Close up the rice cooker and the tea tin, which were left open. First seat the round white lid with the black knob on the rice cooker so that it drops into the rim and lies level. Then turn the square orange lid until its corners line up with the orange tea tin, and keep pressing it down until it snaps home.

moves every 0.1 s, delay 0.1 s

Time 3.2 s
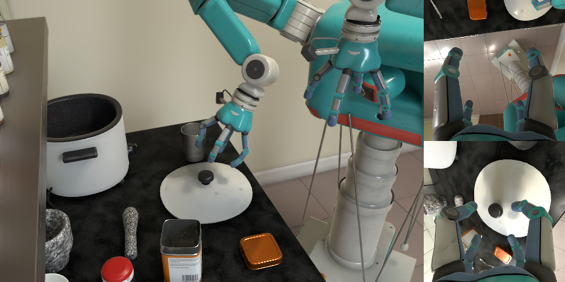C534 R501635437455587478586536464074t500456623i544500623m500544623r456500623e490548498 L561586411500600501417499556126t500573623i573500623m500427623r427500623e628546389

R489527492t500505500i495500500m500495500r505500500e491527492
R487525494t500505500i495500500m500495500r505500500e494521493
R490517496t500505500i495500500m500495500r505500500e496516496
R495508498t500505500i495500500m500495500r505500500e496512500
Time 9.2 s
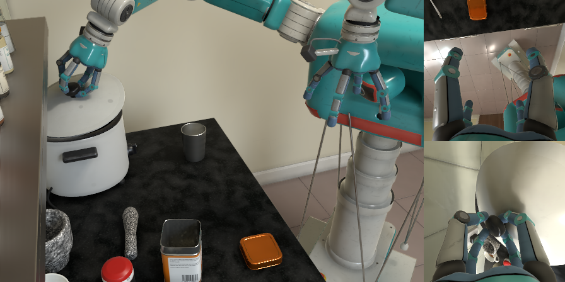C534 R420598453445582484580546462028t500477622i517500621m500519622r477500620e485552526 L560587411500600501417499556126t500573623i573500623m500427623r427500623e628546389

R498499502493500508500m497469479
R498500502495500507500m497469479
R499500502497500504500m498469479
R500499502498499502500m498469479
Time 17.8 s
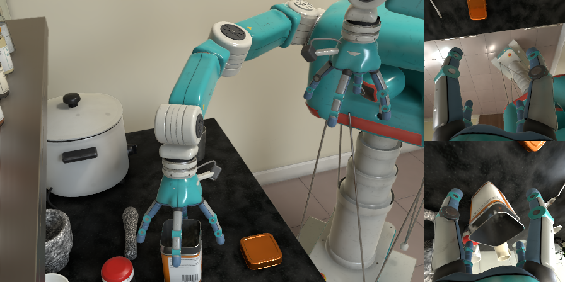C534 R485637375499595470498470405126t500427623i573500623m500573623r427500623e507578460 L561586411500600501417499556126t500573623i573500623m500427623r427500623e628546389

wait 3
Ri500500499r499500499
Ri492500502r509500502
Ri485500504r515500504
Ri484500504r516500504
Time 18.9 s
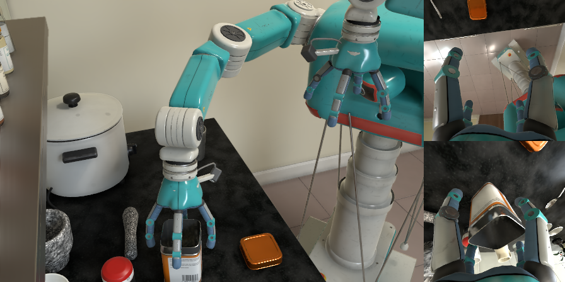C534 R485638375499595470498470405126t500427623i549500628m500573623r451500628e507579460 L561586411500600501417499556126t500573623i573500623m500427623r427500623e628546389

Ri484500499r516500499
Ri485500498r515500498
Ri485500498r515500498
Ri485500498
hold
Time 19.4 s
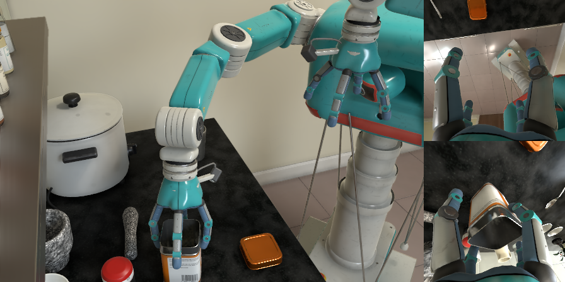C534 R485638375499595470498470405126t500427623i540500628m500573623r462500628e507579460 L561586411500600501417499556126t500573623i573500623m500427623r427500623e628546389

hold
R501496501
R501493502
R502488505499500500500
R506486511e488472514
R509489519e492456516 Le500500500
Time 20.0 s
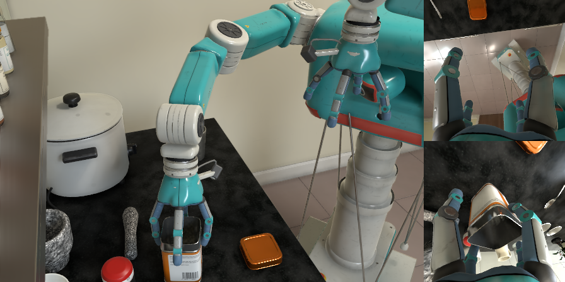C534 R486635377499595469498469405126t500427623i540500628m500573623r461500628e504573463 L560587411500600501417499556126t500573623i573500623m500427623r427500623e628546389

R508496522e496459514
R505502519e499473509
R503505512e499488505
R502505506e499498501
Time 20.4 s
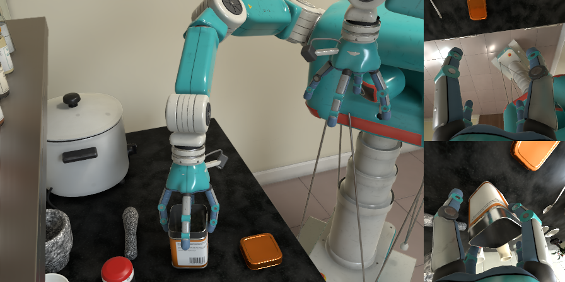C534 R488637384499595469498469405126t500427623i540500628m500573623r461500628e503561468 L561587411500600501417499556126t500573623i573500623m500427623r427500623e628546389

R502502502e501500498
hold
hold
hold
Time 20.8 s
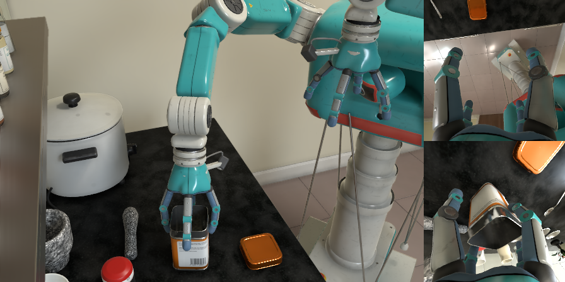C534 R489638384499595469498469405126t500427623i540500628m500573623r461500628e503561467 L561586411500600501417499556126t500573623i573500623m500427623r427500623e628546389

Ri489500499r511500499
Ri496500500r504500500
R500498501t500499500i501500500r499500500
R500497502t500498499i502500499r498500499
R500497503t500496499i503500499r497500499
R500496503t500495499i504500499r495500499
R501491504t500499500i506500497r493500497
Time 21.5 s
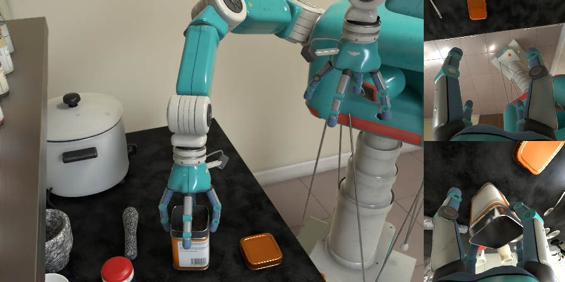C534 R489637385499595469498469405126t500423622i544500627m500573623r458500628e503560468 L561586411500600501417499556126t500573623i573500623m500427623r427500623e628546389

R501483505t500503501i509500496r491500496
R501472509t500507501i513500496r488500496e501478511
R502463514t500507500i515500497r483500497e502470514
R509461518503497500500t500507500r488500498
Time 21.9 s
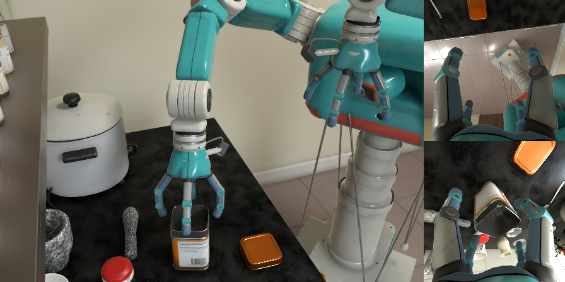C534 R489627388499595469498469405126t500429623i556500623m500573623r445500624e503551472 L561586411500600501417499556126t500573623i573500623m500427623r427500623e628546389

R517466519506494501500t500507500i505500499m500497500r493500499
R530480509507492501500t500507500i501500500m500495500r498500500
R542493496507492502500t500505500m500494500e522489485
R548502488508492502500t500503500m500494500e529496474
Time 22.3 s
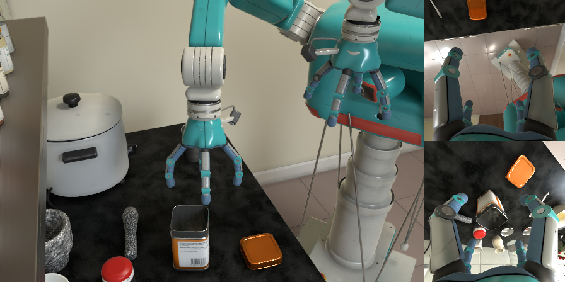C534 R501618392500597478508478403117t500438623i561500623m500568623r439500623e508543473 L561587412500600501417500556126t500573623i573500623m500427623r427500623e628546389

R547508486508492502500m500494500e529503472
R542518487507491501500m500495500
R536528489507492501500
R526536492506493501500
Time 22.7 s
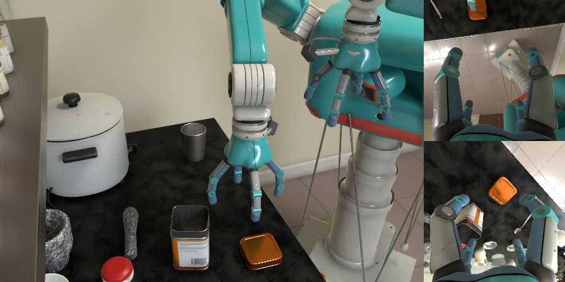C534 R519626387500599489521489403109t500439623i561500623m500561623r439500623e519547461 L561586411500600501417499556126t500573623i573500623m500427623r427500623e628546389

R516539494504494501500
R508534498502497501500
R503524500
R501511501
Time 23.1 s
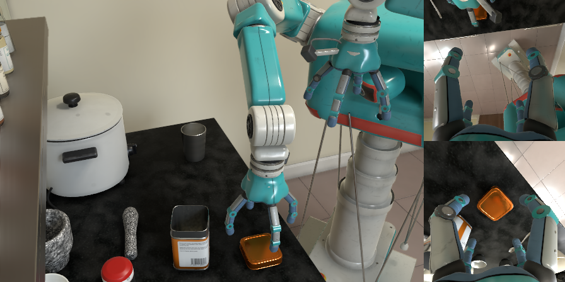C534 R523641385499600493526494404108t500439623i561500623m500561623r439500623e522556455 L561587411500600501417499556126t500573623i573500623m500427623r427500623e628546389

R500503501
hold
hold
hold
R502507502t500504500i494500500m500495500r505500500
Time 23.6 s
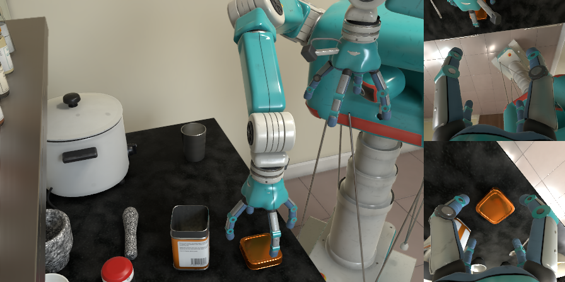C534 R523642385499600493526494404108t500439623i561500623m500561623r439500623e522557455 L561586411500600501417499556126t500573623i573500623m500427623r427500623e628546389

R503516503
R502523502i494500500r505500500
R501524500t500502500i494500500m500495500r505500500
R500520500t500502500i494500500m500495500r505500500
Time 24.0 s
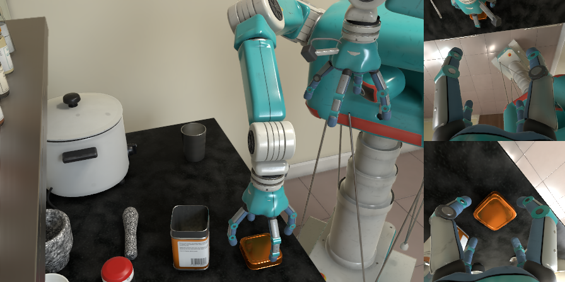C534 R524650386499600493526494404100t500443623i555500623m500556623r444500623e522562453 L561586411500600501417499556126t500573623i573500623m500427623r427500623e628546389

R500513500t500503500i494500500m500495500r505500500
R500506500t500504500i494500500m500495500r505500500
Rt500504500i494500500m500495500r505500500
Rt500504500i494500500m500495500r505500500
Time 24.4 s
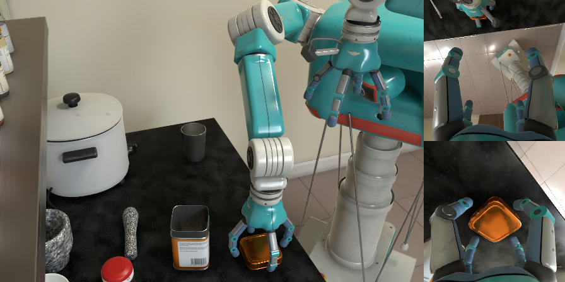C534 R524655386499600493526494404090t500447623i548500623m500550623r449500623e522565452 L561586411500600501417499556126t500573623i573500623m500427623r427500623e628546389

Rt500504500i495500500m500495500r505500500
Rt500504500i495500500m500495500r505500500
Rt500504500i495500500m500495500r505500500
Rt500504500i500500501m500495500r501500500
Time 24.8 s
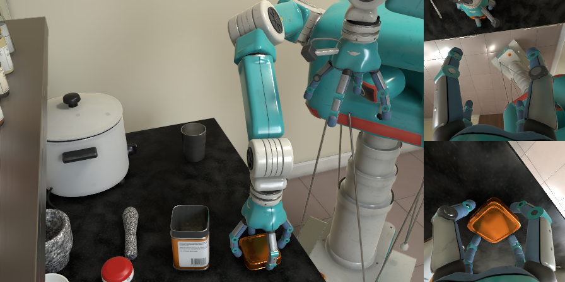C534 R524655386499600493526494404080t500451623i543500623m500545623r454500623e522565452 L561586411500600501417499556126t500573623i573500623m500427623r427500623e628546389

Rt500505500m500501500r500500501
Rt500505500m500501500r499500500
Rt500505500r501500500
Ri492500499m500491499r508500499
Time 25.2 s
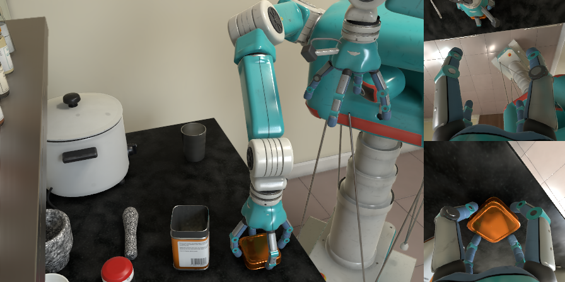C534 R524655386499600493526494404076t500456623i544500624m500545623r453500623e522565452 L561586411500600501417499556126t500573623i573500623m500427623r427500623e628546389

R501497501t500514498i477500495m500475495r523500496
R501490501t500524493i464500487m500461487r537500489
R500481500t500527491i462500484m500460484r539500486
R498469500499502501500i462500485m500461485
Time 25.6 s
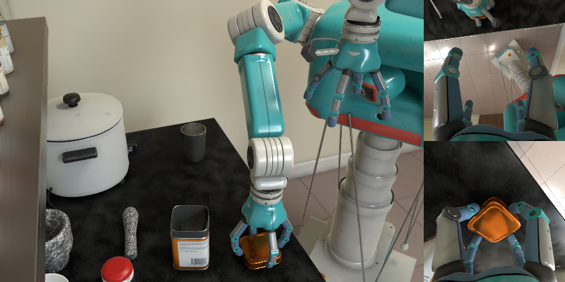C534 R524653386499600493526494404067t500459623i540500623m500540623r459500623e522562453 L561586411500600501417499556126t500573623i573500623m500427623r427500623e628546389

R497459501498504502500t500528491i461500484m500463485r536500486e507469506
R496451501496506503500e518457508
R494449501495508504500e522457509
R485453501495509504500e516465511
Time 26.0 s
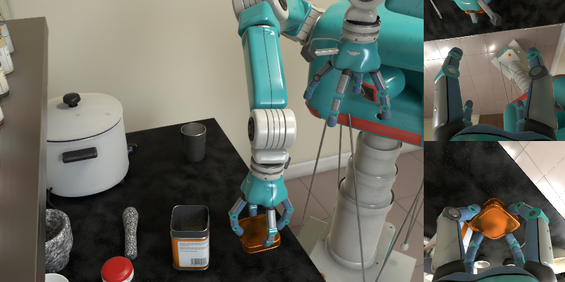C534 R522635385495599489519490402065t500460623i539500623m500539623r461500623e528546456 L561586411500600501417499556126t500573623i573500623m500427623r427500623e628546389

R474460501495510504500e508476511
R463474501495510504500e498488509
R455488500495509504500
R451496499495507503500
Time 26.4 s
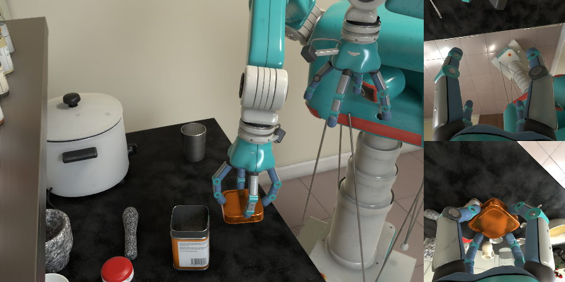C534 R509622385487598483506484402065t500460623i539500623m500539623r461500623e528540460 L561586411500600501417499556126t500573623i573500623m500427623r427500623e628546389

R454501500496506503500
R466505501
R479508501
R491506501500500501500
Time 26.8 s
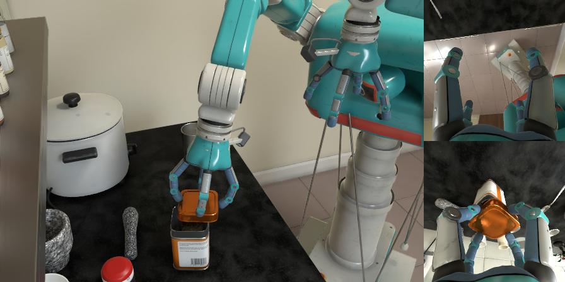C534 R492623385483596480500479402065t500460623i539500623m500539623r461500623e521545461 L561587411500600501417499556126t500573623i573500623m500427623r427500623e628546389

hold
Rm501463484r536499485
hold
hold
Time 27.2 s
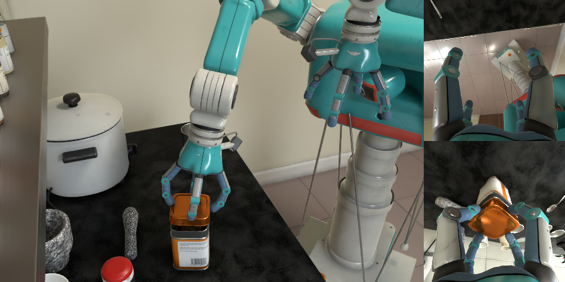C534 R491624385482596480500479402065t500460623i539500623m500539623r461500623e521546460 L561586411500600501417499556126t500573623i573500623m500427623r427500623e628546389

R501502499501500500500
R502504498501501499500e495510497
R501507499e494509499
R499506500m501463483r536499485e495507499
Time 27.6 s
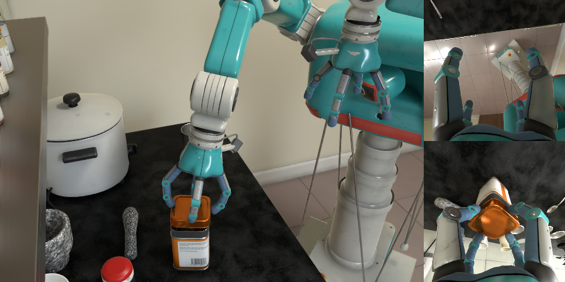C534 R491626384482597481499481402065t500460623i539500623m500539623r461500623e520548460 L561586411500600501417499556126t500573623i573500623m500427623r427500623e628546389

R499503500m501463483r536499485
R498500498m501463484r536499485
R498500498i461499484m501463483r536499485
R498498498501500499500i461499484m501463483r536499485
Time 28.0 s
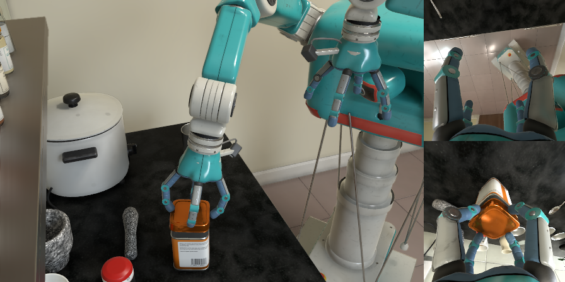C534 R490628384483597481499481402065t500460623i539500623m500539623r461500623e519551459 L561586411500600501417499556126t500573623i573500623m500427623r427500623e628546389

R499499498504500496500i461499484m502463483r536499485e493519496
R498501498507500493500i461499484m502463483r536499485
R497503499508500492500i461499485m502463484r536499485
R499502498508499492500i461499485m502463484r536499485
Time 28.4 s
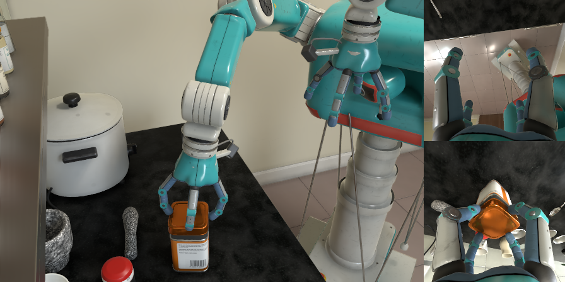C534 R489629383490599488498488401065t500460623i539500623m500539623r461500623e517561456 L560587411500600501417499556126t500573623i573500623m500427623r427500623e628546389

R501501501506500493500i461499484m502463483r536499485
R502502503i461499484m502463483r536499485
R502502503501500499500i461499484m502463483r536499485e497505501
R502502502501500500500i461499484m502463483r536499485
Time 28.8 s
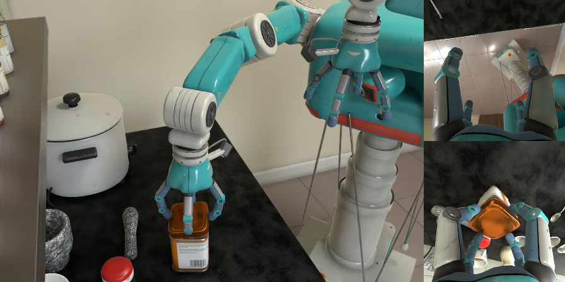C534 R490629383497600494498494400065t500460623i539500623m500539623r461500623e518570453 L561586411500600501417499556126t500573623i573500623m500427623r427500623e628546389

Ri461499484m502463483r536499485
Ri461499484m502463483r536499485
R500502502i461499484m502463483r536499485
Ri461499484m502463483r536499485
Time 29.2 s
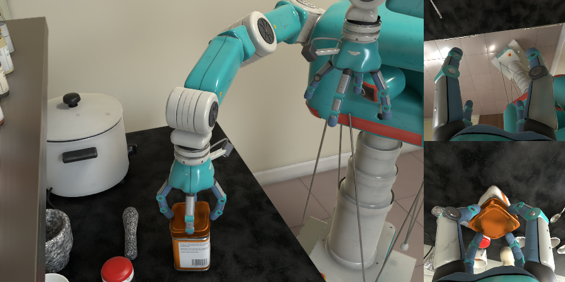C534 R490629383497600495498495400065t500460623i539500623m500539623r461500623e518570453 L561586411500600501417499556126t500573623i573500623m500427623r427500623e628546389

Ri461499484m502463483r536499485
Ri461499485m502463483r536498485
Ri461499485m502463483r536498485
Ri461499485m503463483r536498485
Ri461499484m503463483r536498485
Ri461499484m503463483r536498485
Ri461499485m503463483r536498485
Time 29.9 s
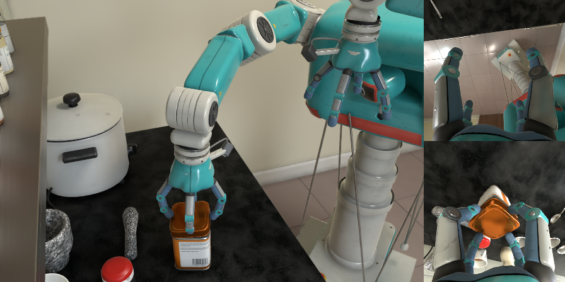C534 R490629383497600495498495400065t500460623i539500623m500539623r461500623e518570453 L561586412500600501417499556126t500573623i573500623m500427623r427500623e628546389

Ri461498485m503463483r536498485
Ri461498485m503463483r536498485
Ri461498485m503463483r536498485
Ri461498485m503463483r536498485
Ri461498485m503463483r536498485
Ri461498485m503463483r536498485
Ri461498485m503463483r536498485
Ri461498485m503463483r536498485
Ri461498484m503463483r536498485
Ri461498484m503463483r536498485
Ri461498484m503463483r536498485
Ri461498484m503463483r536498485
Ri461498484m503463483r536498485
Ri461498484m503463483r536498485
Ri461498484m503463483r536498485
Ri461498484m503463483r536498485
Ri461498484m503463483r536498485
Ri461498484m504463483r536498485
Ri461498484m504463483r536498485
Ri461498484m504463483r536498485
Ri461498484m504463483r536498485
Ri461498484m504463483r536498485
Ri461498484m504463483r536498485
Ri461498484m504463483r536498485
Ri461498484m504463483r535498486
Ri461498484m504463483r535498486
Ri461498484m504463483r535498486
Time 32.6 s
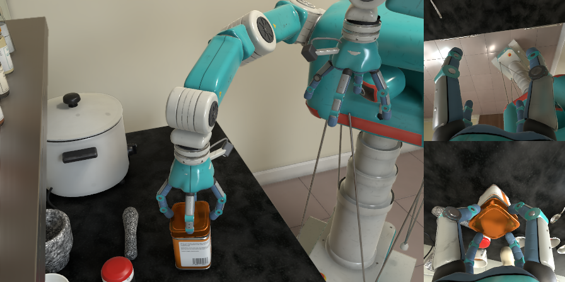C534 R490629383497600495498495400065t500460623i539500623m500539623r461500623e518570453 L561586412500600501417499556126t500573623i573500623m500427623r427500623e628546389

Ri460498484m504463483r535498486
Ri460498484m504463483r535498486
Ri460498484m504463483r535498486
Ri460498484m504463483r535497486
Ri460498484m504463483r535497486
Rt500529490i460498484m504463483r535497486
Ri460498484m504463483r535497486
Rt500528491i460498484m504463483r535497486
Ri460498484m504463483r535497486
Ri460498484m504463483r535497486
Ri460498484m504463483r535497486
Ri460498484m504463483r535497486
Ri460498484m504463483r535497486
Ri460498484m504463483r535497486
Ri460498484m504463483r535497486
Ri460498484m504463483r535497486
Ri460498484m504463483r535497486
Ri460497484m504463483r535497486
Ri460497484m504463483r535497486
Ri460497484m504463483r535497486
Ri460497484m504463483r535497486
Ri460497484m505463483r534497486
Ri460497484m505463483r534497486
Ri460497484m505463483r534497486
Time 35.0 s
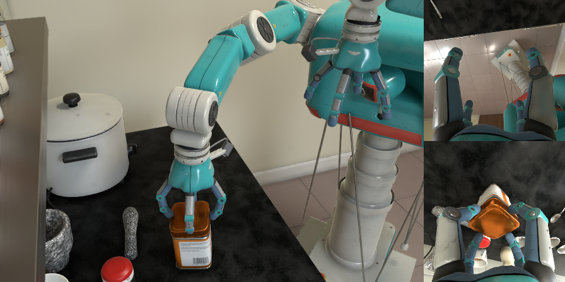C534 R490629383497600495498495400065t500460623i539500623m500539623r461500623e518570453 L561586412500600501417499556126t500573623i573500623m500427623r427500623e628546389

Ri460497484m505463483r534497486
Ri460497484m505463483r534497486
Ri460497484m505463483r534497486
Ri460497484m505463483r534497486
Ri460497484m505464483r534497487
Ri460497484m505464483r534497487
Ri460497484m505464483r534497486
Ri460497484m505464483r534497487
Ri460497484m505464483r534497487
Ri460497484m505464483r534497487
Ri460497484m505464483r534497487
Ri460497484m505464483r534497487
Ri460497484m505464483r534497487
Ri460497484m505464483r534497487
Ri460497484m505464483r534497487
Ri460497484m505464483r534497487
Ri460497484m505464483r534497487
Ri460497484m505464483r534497487
Ri460497484m505464483r534497487
Ri460497484m505464483r534497487
Ri460497484m505464483r534497487
Ri460497484m505464483r533497487
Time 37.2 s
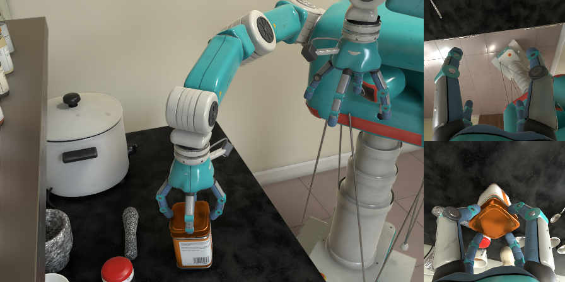C534 R490629383497600495498495400065t500460623i539500623m500539623r461500623e518570453 L561586412500600501417499556126t500573623i573500623m500427623r427500623e628546389

Ri460497484m505464483r533497487
Ri460497484m505464483r533496487
Ri460497484m505464483r533496487
Ri460497484m505464483r533496487
Ri460497484m505464483r533496487
Ri460497484m505464483r533496487
Ri460497484m506464483r533496487
Ri460497484m506464483r533496487
Ri460497484m506464483r533496487
Ri460497484m506464483r533496487
Ri460497484m506464483r533496487
Ri460497484m506464483r533496487
Ri460497484m506464483r533496487
Ri460497484m506464483r533496487
Ri460497484m506464483r533496487
Ri460497484m506464483r533496487
Rt500523493i467498489m502470488r527498491
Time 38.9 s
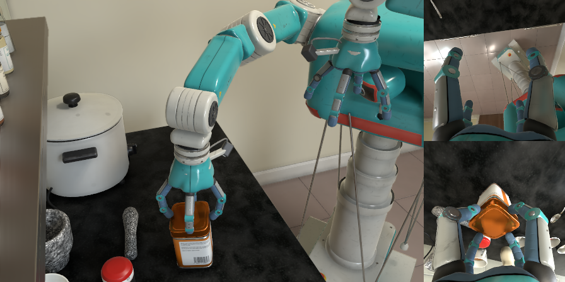C534 R490629383497600495498495400065t500460623i539500623m500539623r461500623e518570453 L561586412500600501417499556126t500573623i573500623m500427623r427500623e628546389

Rt500509498i487499498m502488497r511499498
R500501501t500499500i501500500m500501500r499500500
R501501502t500498500i502500500m500502500r498500500
R501501502t500497500i502500500m500504500r496500500
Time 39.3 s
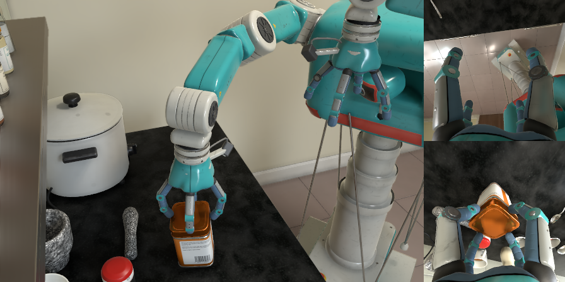C534 R490629383497600495498495400066t500459623i541500623m500539623r461500623e518570453 L561586412500600501417499556126t500573623i573500623m500427623r427500623e628546389

R501501502t500497500i503500500m500505500r495500500
R502501502t500494501i508500500m500511501r490500501
Rm500511501r490500501
Rt500497500i504500500
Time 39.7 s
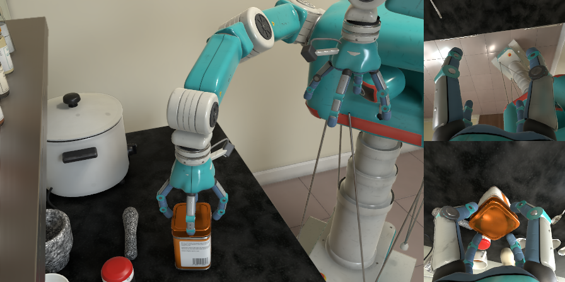C534 R491630384498600496497495400076t500454623i545500623m500544623r456500623e517568454 L561587411500600501417499556126t500573623i573500623m500427623r427500623e628546389

Rm500502500r498500500
Rm500499500r501500500
Rm500498500
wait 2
R499502500t500504500i495500500m500496500r505500500
